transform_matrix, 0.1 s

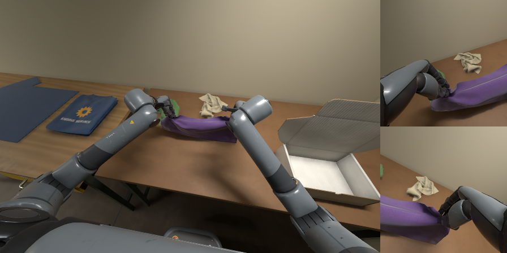R 604 -119 166, 15 12 -98, 98 -18 12, 0, tips 16 34 124, 24 51 124, 6 50 126, -13 47 121. L 596 174 165, 14 -34 -93, -99 -12 -10, 0, tips 15 -37 125, 24 -51 125, 6 -51 126, -13 -48 121. Base. Head 9 49. Camera 127 12 625, 65 10 -75, 15 -99 0
right matrix: 0.166 0.975 0.147 0.604 0.975 -0.184 0.124 -0.119 0.148 0.123 -0.981 0.166; gripper: 0.000; thumb: 0.016 0.034 0.124; index: 0.024 0.051 0.124; middle: 0.006 0.050 0.126; ring: -0.013 0.047 0.121
left matrix: 0.081 -0.987 0.137 0.596 -0.934 -0.123 -0.336 0.174 0.349 -0.100 -0.932 0.165; gripper: 0.000; thumb: 0.015 -0.037 0.125; index: 0.024 -0.051 0.125; middle: 0.006 -0.051 0.126; ring: -0.013 -0.048 0.121
base: 0.000 0.000 0.000
head: 0.151 0.852

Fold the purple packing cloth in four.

right matrix: 0.170 0.977 0.126 0.578 0.975 -0.185 0.122 -0.119 0.142 0.102 -0.985 0.152; thumb: 0.018 0.053 0.117; index: 0.023 0.043 0.121; middle: 0.006 0.043 0.122
left matrix: 0.090 -0.990 0.111 0.570 -0.934 -0.123 -0.335 0.174 0.345 -0.073 -0.936 0.151; thumb: 0.019 -0.062 0.115; index: 0.023 -0.038 0.120; middle: 0.006 -0.043 0.122
